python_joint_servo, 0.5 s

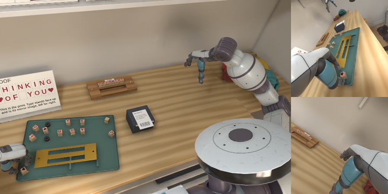R joints 108 55 -40 117 -116 102 -135, 720 -282 246, 0 0 -100, 100 0 0, 119, tips 21 -14 152, 30 130 154, 6 130 155. L joints 147 95 -108 95 122 -77 -68, 565 617 57, 0 0 -100, -44 90 0, 16, tips 21 -33 153, 23 -84 155, 9 -54 92. Torso joints 272. Base. Camera -13 418 1018, 60 -35 -72, -39 -91 12
right.servo_j([1.880, 0.962, -0.701, 2.035, -2.023, 1.776, -2.350])
right.gripper.move(0.119)
right.move_thumb(0.021, -0.014, 0.152)
right.move_index(0.030, 0.130, 0.154)
right.move_middle(0.006, 0.130, 0.155)
left.servo_j([2.559, 1.667, -1.886, 1.655, 2.132, -1.343, -1.183])
left.gripper.move(0.016)
left.move_thumb(0.021, -0.033, 0.153)
left.move_index(0.023, -0.084, 0.155)
left.move_middle(0.009, -0.054, 0.092)
torso.move(0.272)
base.move(0.000, 0.000, 0.000)

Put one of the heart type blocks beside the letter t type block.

left.servo_j([2.533, 1.668, -1.899, 1.662, 2.135, -1.307, -1.201])
left.move_thumb(0.021, -0.034, 0.153)
left.move_index(0.023, -0.082, 0.155)
